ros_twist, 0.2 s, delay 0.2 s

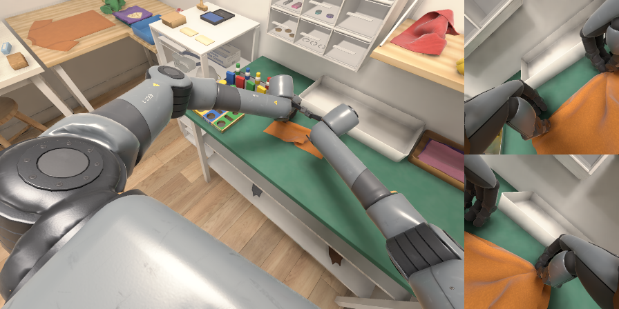R 711 -20 17, 4 1 -100, 98 -18 4, 0, tips 16 46 121, 24 53 123, 6 55 125, -13 49 121. L 728 144 21, 0 -1 -100, -99 12 0, 18, tips 17 -31 123, 25 -65 125, 6 -66 125, -14 -64 121. Base. Camera 110 37 610, 48 29 -83, 52 -85 0

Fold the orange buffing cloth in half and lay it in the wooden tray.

right_twist: {linear: {x: 0.000, y: 0.001, z: 0.005}, angular: {x: 0.00, y: 0.00, z: 0.00}}
right_gripper: {position: 0.000}
right_thumb: {thumb_x: 0.000, thumb_y: 0.000, thumb_z: 0.000}
right_index: {index_x: 0.000, index_y: 0.000, index_z: 0.000}
right_middle: {middle_x: 0.000, middle_y: 0.000, middle_z: 0.000}
right_ring: {ring_x: 0.000, ring_y: 0.000, ring_z: 0.000}
left_twist: {linear: {x: -0.001, y: 0.001, z: -0.005}, angular: {x: 0.00, y: 0.00, z: 0.00}}
left_gripper: {position: 0.022}
left_thumb: {thumb_x: 0.000, thumb_y: 0.000, thumb_z: 0.000}
left_index: {index_x: 0.000, index_y: 0.000, index_z: 0.000}
left_middle: {middle_x: 0.000, middle_y: 0.000, middle_z: 0.000}
left_ring: {ring_x: 0.000, ring_y: 0.000, ring_z: 0.000}
cmd_vel: {linear: {x: 0.000, y: 0.000}, angular: {z: 0.00}}
